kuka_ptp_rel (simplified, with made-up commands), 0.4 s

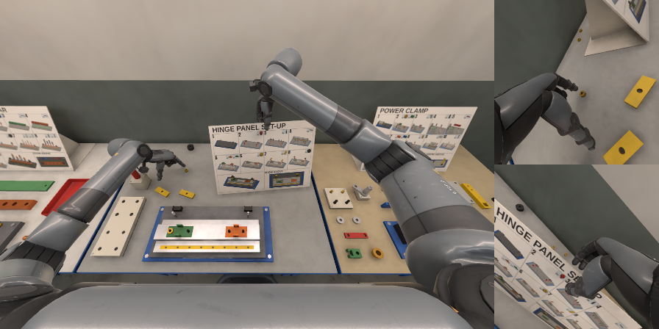R joints 61 36 -46 91 57 -90 43, 636 -66 266, -28 -2 -96, 94 22 -28, 40, tips 17 18 124, 26 74 125, 6 74 125, -15 75 121. L joints 13 51 -17 93 66 -61 -27, 567 346 55, -5 5 -100, -76 65 7, 70, tips 17 13 122, 29 -104 124, 6 -43 74, -13 -40 67. Torso joints 767. Base. Head 0 52. Camera 125 0 665, 61 0 -79, 0 -100 0

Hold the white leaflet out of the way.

R: PTP_REL {A1 -1.76, A2 0.20, A3 -0.55, A4 1.16, A5 -1.10, A6 1.00, A7 0.50}
R: GRIP(39.6)
L: PTP_REL {A1 -0.03, A2 0.01, A3 0.00, A4 0.07, A5 -0.04, A6 0.00, A7 0.06}
L: GRIP(70.4)
